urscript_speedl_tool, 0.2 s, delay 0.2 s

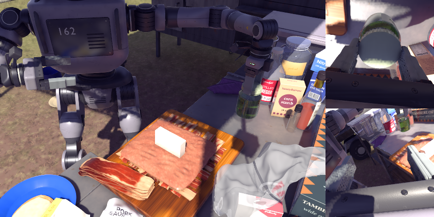R -289 386 718, 91 11 39, 37 20 -91, 94. L 325 497 808, 1 100 0, 64 -1 77, 70. Camera 678, 0 59 80, 100 0 0

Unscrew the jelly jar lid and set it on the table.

speedl(in_tool([-0.162, -0.003, 0.190, -0.57, -0.05, -0.11]), a=5) # right
rq_move(0) # right
speedl(in_tool([0.134, -0.237, -0.002, 0.01, 0.00, 0.87]), a=5) # left
rq_move(91) # left
